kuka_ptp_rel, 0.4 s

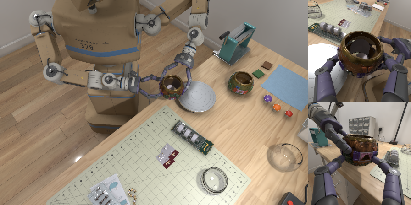R joints 77 -16 -84 72 -5 -5 156, 370 332 83, 10 99 -4, 100 -10 0, 68, tips 0 -46 147, 0 39 146. L joints 58 132 -55 140 -11 17 -154, 358 396 99, 73 -39 -55, -32 -92 22, 103, tips 0 63 147, 0 -57 147. Torso joints 240. Camera 936 324 836, -54 -2 -84, -3 100 0

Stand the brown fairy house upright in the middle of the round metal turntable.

R: PTP_REL {A1 -0.47, A2 -0.15, A3 -0.26, A4 -0.44, A5 0.28, A6 0.30, A7 -0.42}
R: GRIP(59.2)
L: PTP_REL {A1 0.21, A2 -0.24, A3 -1.47, A4 -0.71, A5 0.29, A6 0.37, A7 -1.29}
L: GRIP(88.4)
